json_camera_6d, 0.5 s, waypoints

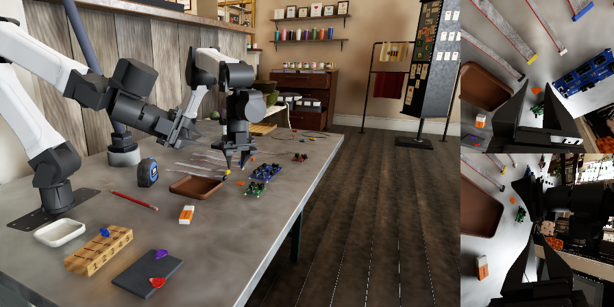R -72 -34 681, 86 35 37, 39 -92 -4, 16. L 14 32 825, 2 96 28, 99 -7 15, 33. Camera 325, 0 -95 -31
{"right": {"position": [-0.072, -0.034, 0.681], "rotation": [-0.325, -0.180, 0.929, 0.391, -0.920, -0.041], "gripper": 0.016}, "left": {"position": [0.014, 0.032, 0.825], "rotation": [-0.163, -0.274, 0.948, 0.986, -0.066, 0.151], "gripper": 0.033}}

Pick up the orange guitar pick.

{"right": {"position": [-0.072, -0.034, 0.681], "rotation": [-0.325, -0.180, 0.929, 0.391, -0.920, -0.041], "gripper": 0.016}, "left": {"position": [0.001, 0.035, 0.820], "rotation": [-0.695, -0.193, 0.693, 0.718, -0.222, 0.659], "gripper": 0.033}}
